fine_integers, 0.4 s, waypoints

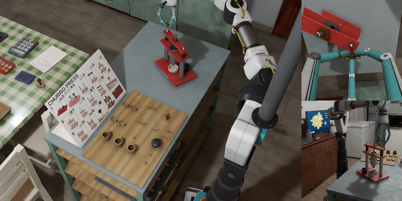R 626 -548 281, 0 0 -100, 82 -57 0, 12, tips 0 -11 198, 12 7 199, -11 7 199. Base. Camera -22 767 1461, 31 -54 -78, -87 -50 0
62593,-54774,28076,27827,14574,-26,1204,0,-1111,19808,1152,650,19909,-1101,676,19924,0,0,0

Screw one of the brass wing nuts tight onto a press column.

62470,-53764,28034,27822,14566,-27,55,0,-258,19511,-496,-128,19261,617,-129,19228,1,6,1
